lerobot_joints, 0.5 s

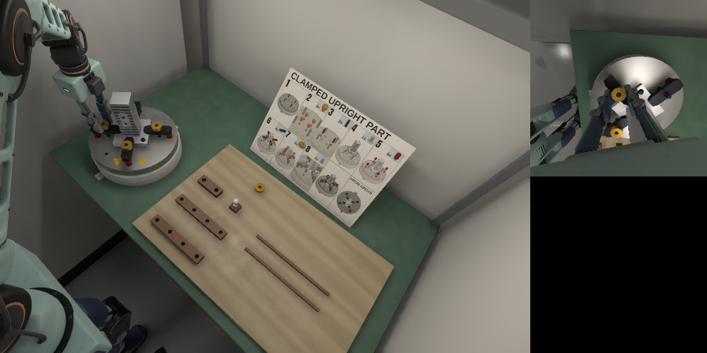R joints -28 42 26 89 -21 53 -47, 415 393 137, 0 0 -100, 95 31 0, 28. Torso joints 441. Base. Camera 203 -291 821, 48 27 -83, 64 -76 12
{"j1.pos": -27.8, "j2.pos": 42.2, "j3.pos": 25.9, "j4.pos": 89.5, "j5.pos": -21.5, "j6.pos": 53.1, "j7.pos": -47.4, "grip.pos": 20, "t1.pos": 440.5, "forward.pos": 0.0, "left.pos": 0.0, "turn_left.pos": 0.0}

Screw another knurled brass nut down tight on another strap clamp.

{"j1.pos": -37.5, "j2.pos": 39.9, "j3.pos": 11.5, "j4.pos": 89.8, "j5.pos": -9.5, "j6.pos": 51.0, "j7.pos": 5.6, "grip.pos": 13, "t1.pos": 440.6, "forward.pos": 0.0, "left.pos": 0.0, "turn_left.pos": 0.0}
